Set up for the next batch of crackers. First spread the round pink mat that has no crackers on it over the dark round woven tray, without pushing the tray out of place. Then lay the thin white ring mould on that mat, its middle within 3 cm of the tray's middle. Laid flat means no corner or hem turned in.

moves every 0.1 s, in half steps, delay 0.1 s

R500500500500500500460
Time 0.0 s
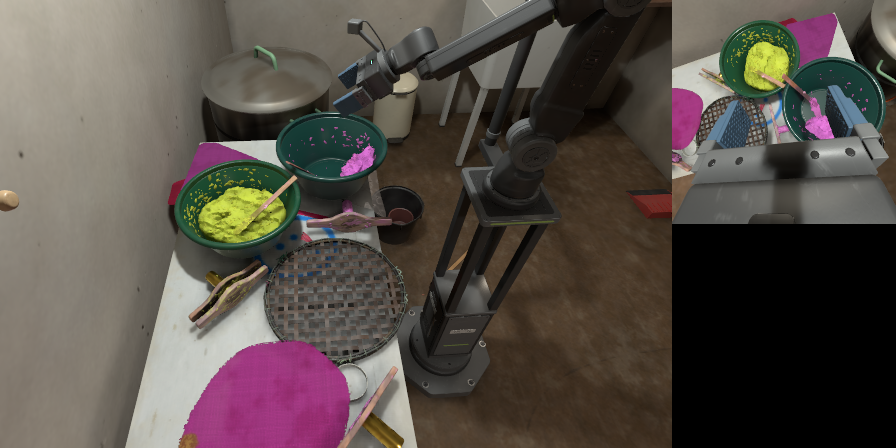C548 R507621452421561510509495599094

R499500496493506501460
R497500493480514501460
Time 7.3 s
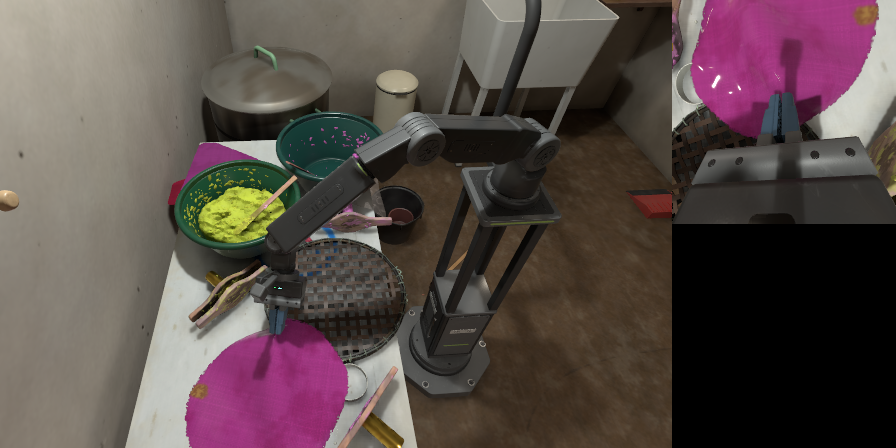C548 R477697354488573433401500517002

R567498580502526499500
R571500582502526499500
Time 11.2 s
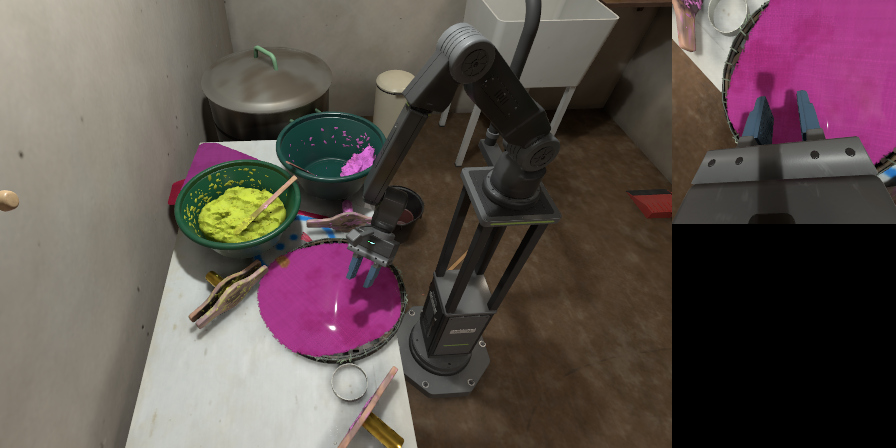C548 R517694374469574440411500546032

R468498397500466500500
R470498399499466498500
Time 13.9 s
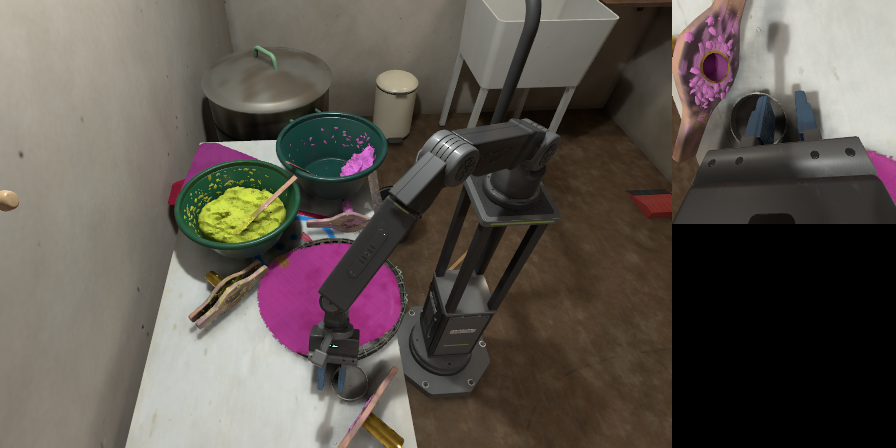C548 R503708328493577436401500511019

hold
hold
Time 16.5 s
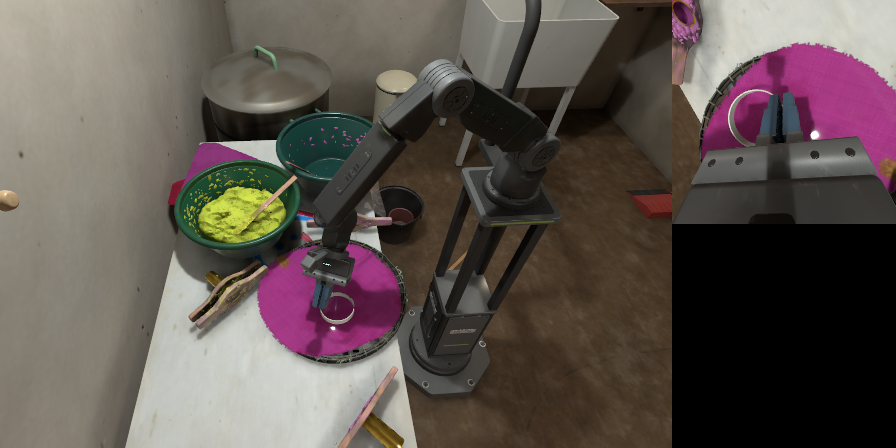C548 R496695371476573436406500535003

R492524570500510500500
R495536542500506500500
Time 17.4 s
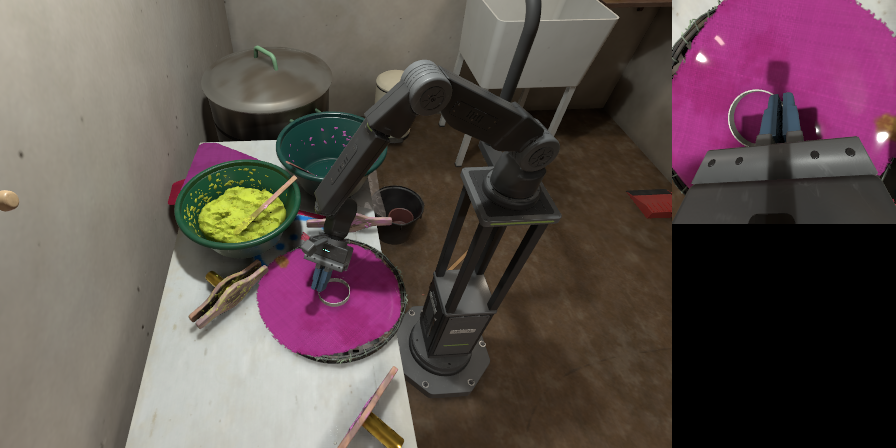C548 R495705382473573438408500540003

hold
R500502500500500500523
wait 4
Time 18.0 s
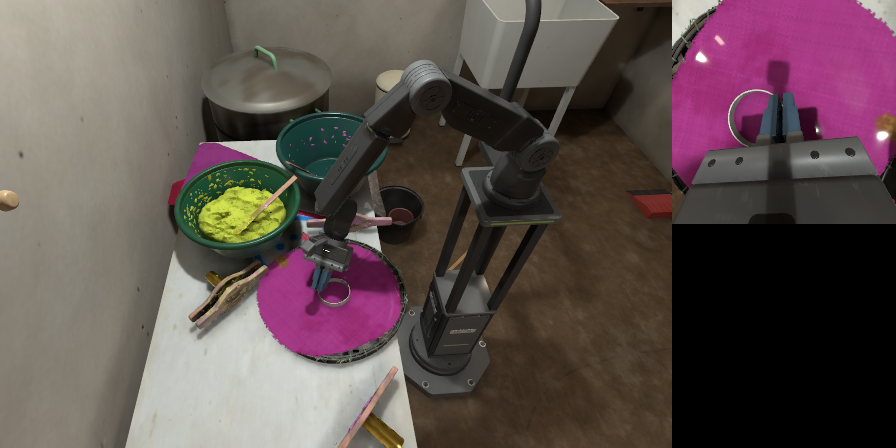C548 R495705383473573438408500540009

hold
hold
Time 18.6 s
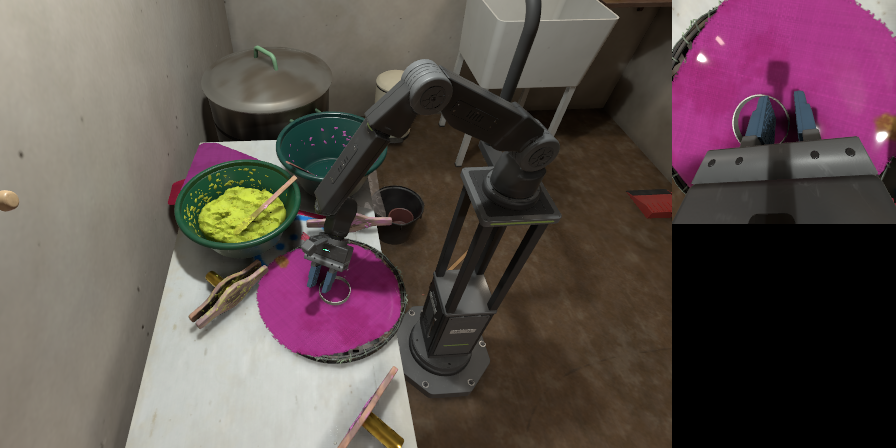C548 R495703383473573438408500540026

R503438503500500500540
R503422507500500500540
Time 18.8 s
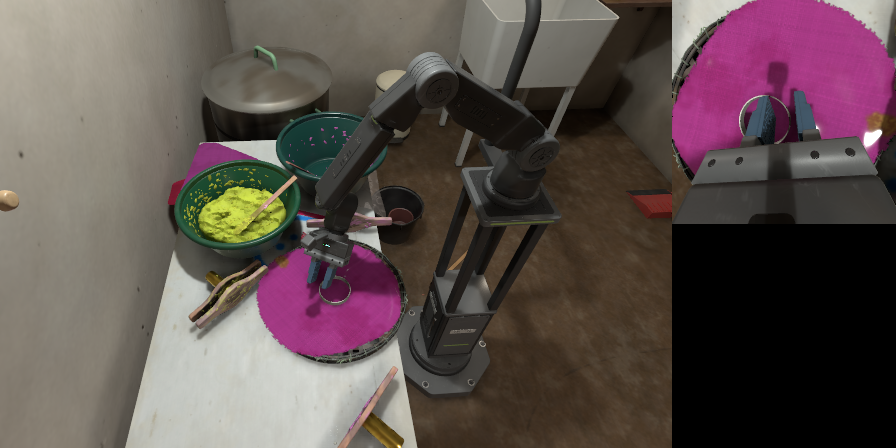C548 R496696383472573438408500540026

R507416515502500499540
R507416518502500499540
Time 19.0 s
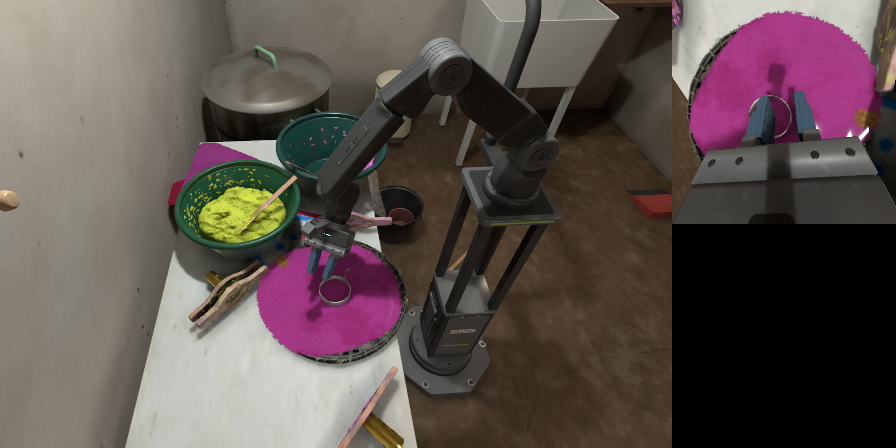C548 R496687384473574438408500540033

R507420518502500499540
R507432515502500499540
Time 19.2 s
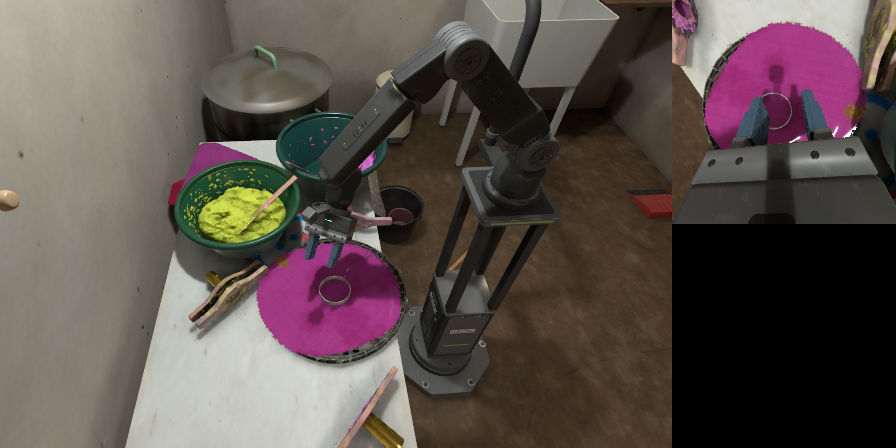C548 R497678386473574438409500540051

R504450512500500500540
R503472507500500500534
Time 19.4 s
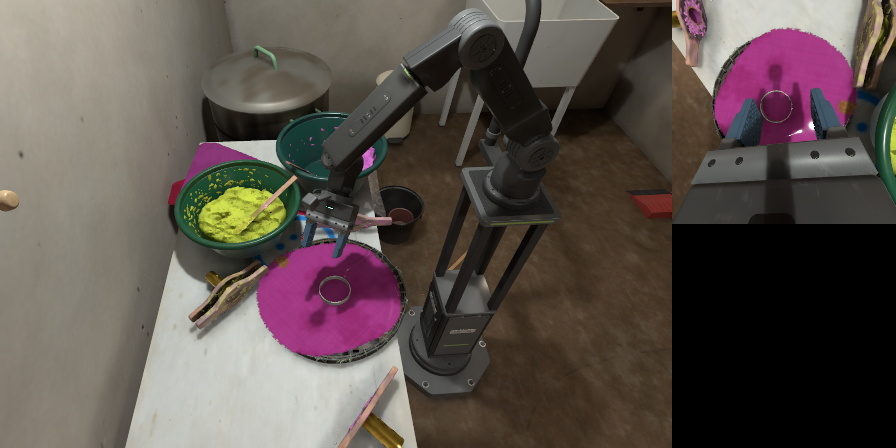C548 R498673388473574439409500540067

R501488502
hold
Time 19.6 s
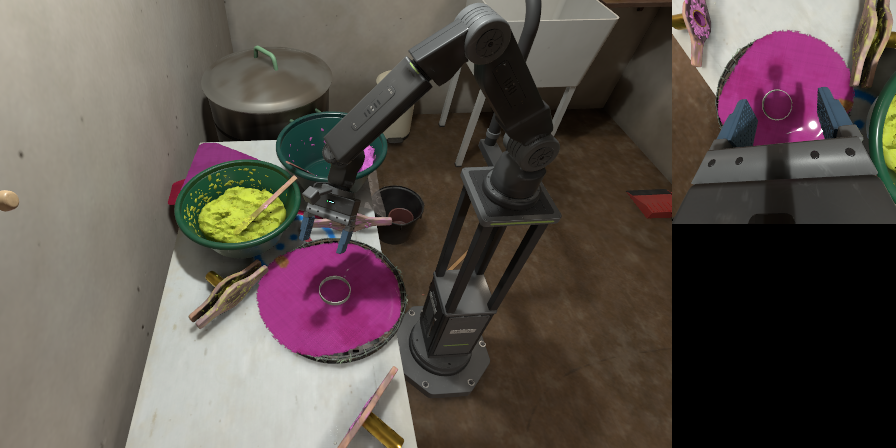C548 R498671388473574439409500540084

hold
hold
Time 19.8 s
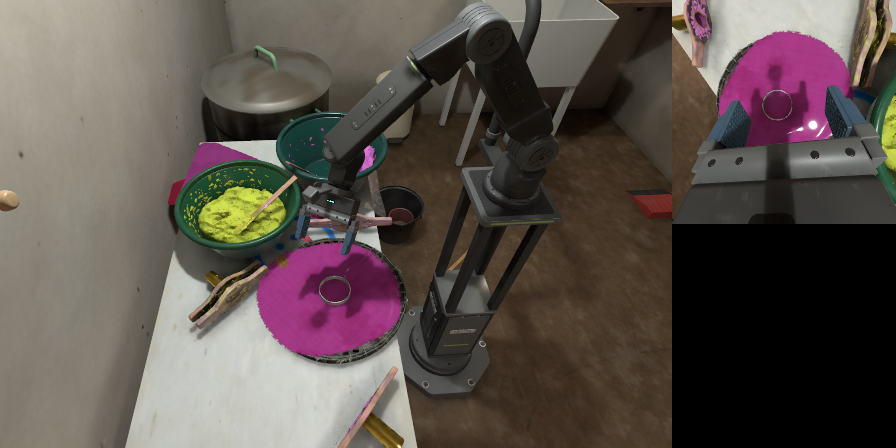C548 R498671388473574439409500540094

hold
hold
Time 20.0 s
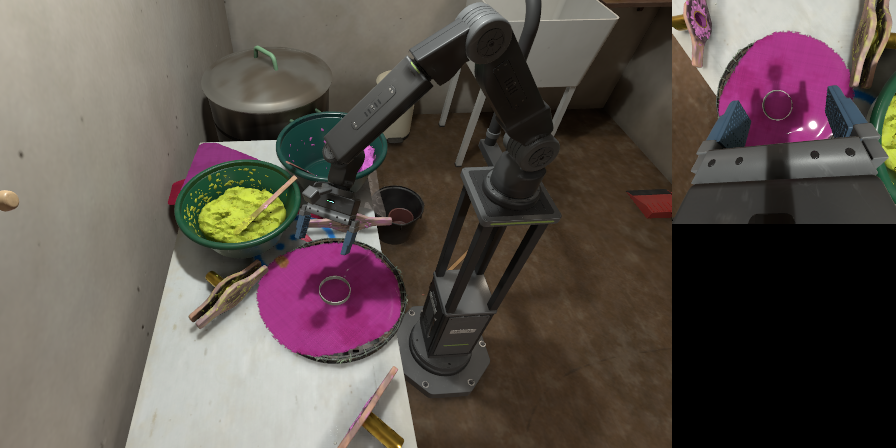C548 R498671388473574439409500540094

hold
hold
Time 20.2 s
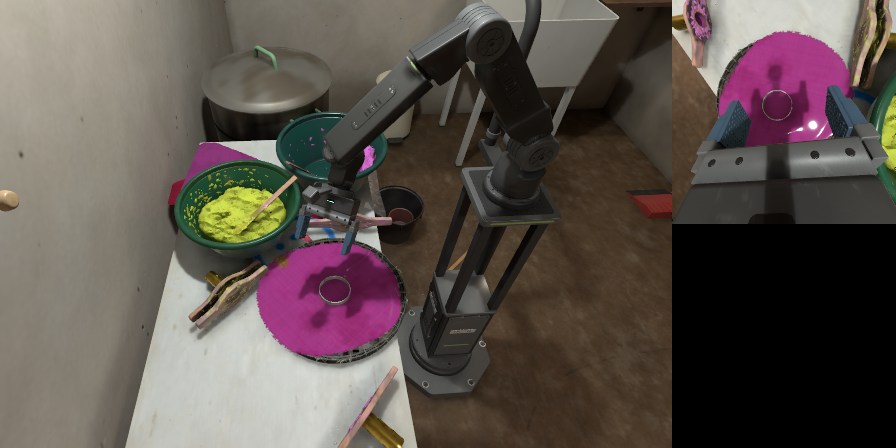C548 R498671388473574439409500540094

hold
hold
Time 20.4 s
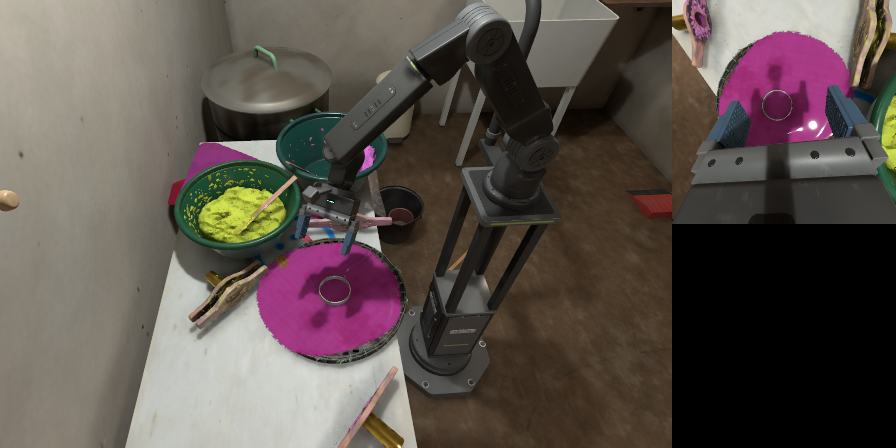C548 R498671388473574439409500540094

hold
hold
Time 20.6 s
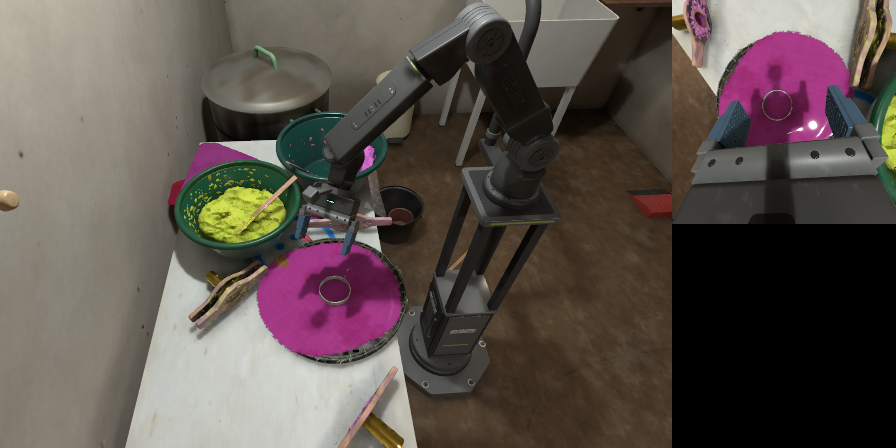C548 R498671388473574439409500540094

done
